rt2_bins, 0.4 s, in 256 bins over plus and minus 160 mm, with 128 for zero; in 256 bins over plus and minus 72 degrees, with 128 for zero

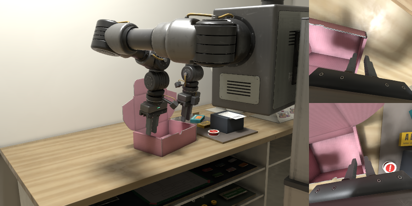R 500 -158 99, 17 1 -98, 5 -100 0, 22. L 489 69 98, 17 1 -99, -5 100 0, 22. Base. Camera -383 914 492, 69 -69 -23, -71 -70 -3

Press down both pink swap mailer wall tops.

0 127 128 128 128 128 128 254 128 128 128 128 128 128 251 128 128 128
